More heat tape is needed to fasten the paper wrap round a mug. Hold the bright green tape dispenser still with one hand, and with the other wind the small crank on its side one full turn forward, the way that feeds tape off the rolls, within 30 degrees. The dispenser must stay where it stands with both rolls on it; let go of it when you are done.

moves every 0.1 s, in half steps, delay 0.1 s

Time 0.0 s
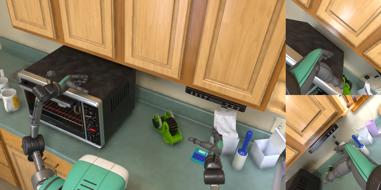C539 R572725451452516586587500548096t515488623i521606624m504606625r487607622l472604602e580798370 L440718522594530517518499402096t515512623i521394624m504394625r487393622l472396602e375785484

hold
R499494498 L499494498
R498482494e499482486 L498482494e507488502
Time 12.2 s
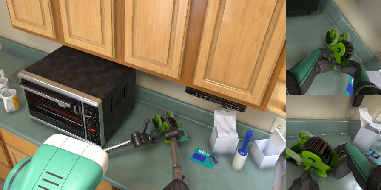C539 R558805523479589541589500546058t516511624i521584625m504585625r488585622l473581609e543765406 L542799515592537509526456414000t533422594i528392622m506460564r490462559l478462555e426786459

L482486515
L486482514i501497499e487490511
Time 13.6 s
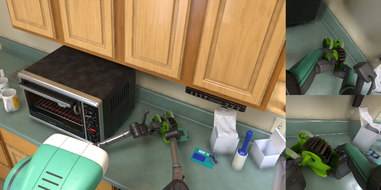C539 R558805523479589541589500546058t515511624i521584625m504585625r488585622l473581609e543765406 L542786516592537509526456414000t533422594i530388620m506460564r490462559l478462555e428781461

L512504476i499504501
L512508476i499504502e503502497
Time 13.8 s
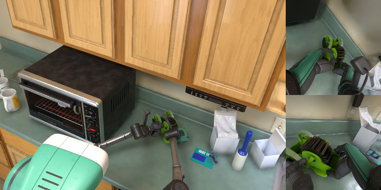C539 R558805523479589541589500546058t516511624i521584625m504585625r488585622l473581609e543765406 L543785513592537509526456414000t533422594i530389620m506460564r490462559l478462555e429782460

L511512479i498503502
L509516484i498503501
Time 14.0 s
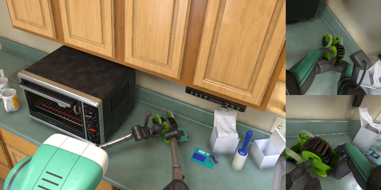C539 R558805523479589541589500546058t516511624i521584625m504585625r488585622l473581609e543765406 L545787511592537509526456414000t533422594i530391621m506460564r490462559l478462555e429782460

L507520484i498502501
L506524489i499501500
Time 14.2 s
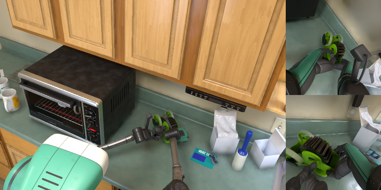C539 R558805523479589541589500546058t516511624i521584625m504585625r488585622l473581609e543765406 L546788509592537509526456414000t533422594i529392622m506460564r490462559l478462555e430783459

L503526492i499499500
L500526500i499498499
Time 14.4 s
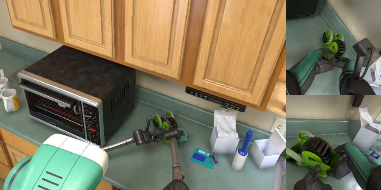C539 R558805523479589541589500546058t516511624i521584625m504585625r488585622l473581609e543765406 L546791508592537509526456414000t533422594i529393622m506460564r490462559l478462555e430784458

L497524503i499497499
L495524508
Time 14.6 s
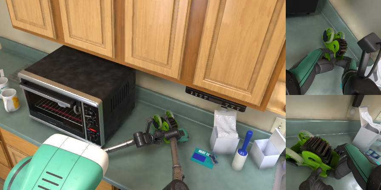C539 R558805523479589541589500546058t516511624i521584625m504585625r488585622l473581609e543765406 L546794508592537509526456414000t533422594i528393622m506460564r490462559l478462555e430785458

L492522512i500497499
L492514514i500496499
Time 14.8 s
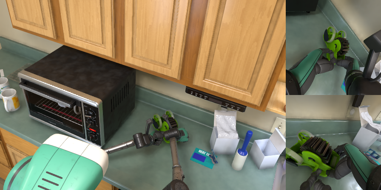C539 R558805523479589541589500546058t516511624i521584625m504585625r488585622l473581609e543765406 L546797509592537509526456414000t533422594i528392622m506460564r490462559l478462555e429786458

L494508511
Li501496499
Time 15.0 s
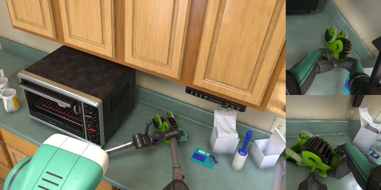C539 R558805523479589541589500546058t516511624i521584625m504585625r488585622l473581609e543765406 L545798510592537509526456414000t533422594i528391622m506460564r490462559l478462555e428786458

hold
L500500500i501497499
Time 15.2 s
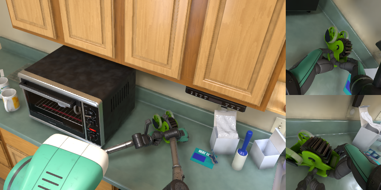C539 R558805523479589541589500546058t516511624i521584625m504585625r488585622l473581609e543765406 L545798510592537509526456414000t533422594i528390622m506460564r490462559l478462555e428786458

Li501498499
Li501499499
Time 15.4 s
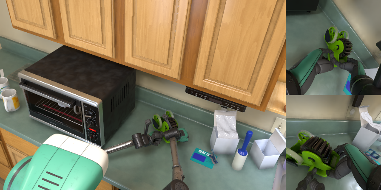C539 R558805523479589541589500546058t516511624i521584625m504585625r488585622l473581609e543765406 L545798511592537509526456414000t533422594i528389621m506460564r490462559l478462555e428786458

hold
Rt501523497i499487499m500493500 L499498498i501499499
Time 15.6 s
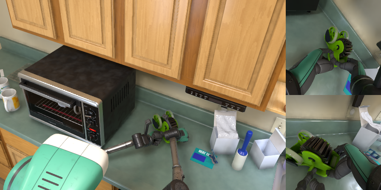C539 R558805523479589541589500546058t516511624i521584625m504585625r488585622l473581609e543765406 L545798511592537509526456414000t533422594i529389621m506460564r490462559l478462555e428786458

Rt500508500i499496500m500498500r500499500 L490496491
Rt500499500i500501500m500501500r500501500l500501500 L479496485i500501500
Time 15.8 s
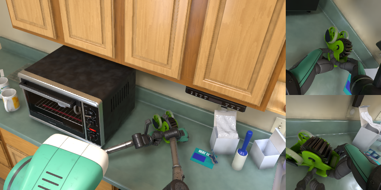C539 R558805523479589541589500546059t515510624i521584625m504585626r488585622l472581609e543765406 L544798510592537509526456414000t533422594i529388620m506460564r490462559l478462555e428786458

Rt500499500r500502500l500502500 L471492479e468512506
R499496498t500499500i501502500m500502500r500502500l500503500 L465488475i499502501e462512506
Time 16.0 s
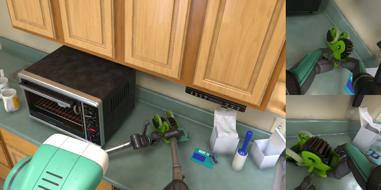C539 R558805523479589541589500545062t515509624i521586625m504586625r488586622l472581610e543765406 L541797508592537509526456414000t533422594i529389621m506460564r490462559l478462555e424788458

R503484492t500499500i500502500m500503500r500503500l500503500 L462484474e463512504
R505468485t500494500i500506500m500506500r500506500l500507500 L464482473e465512503
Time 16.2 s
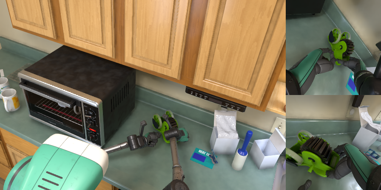C539 R558804522479589541589500545064t515508624i522587625m504587625r488587622l472583610e544764405 L537796505592537509526456414000t533422594i529390621m506460564r490462559l478462555e420789459

R508454476t500489500i500510500m500510500r500511500l500509498 L466476474e469508503
R510448470t500485500i500515500m500514500r500512500l500512496 L468474474e473506502
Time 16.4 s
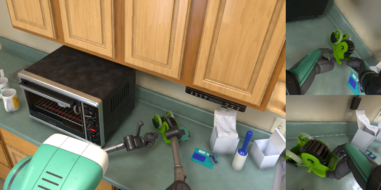C539 R559799520479589541589500545073t515503625i521592626m504592625r487593622l472590609e547764403 L533794502592537509526456414000t533422594i529390621m506460564r490462559l478462555e417790459

R509444467t500484499m500514500r500513500l500513494 L472470477e475502503
R505446464i500508498r500510500l500511495 L474470476e480500504
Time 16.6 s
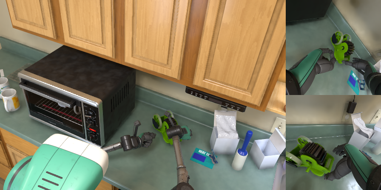C539 R560793516479589541589500545094t515493624i522603625m504602626r487601622l473594607e550762400 L530790500592537509526456414000t533422594i529390621m506460564r490462559l478462555e414791459

R503450464 L476468477e484500504
R502454467l499506497 L481468479e489498504
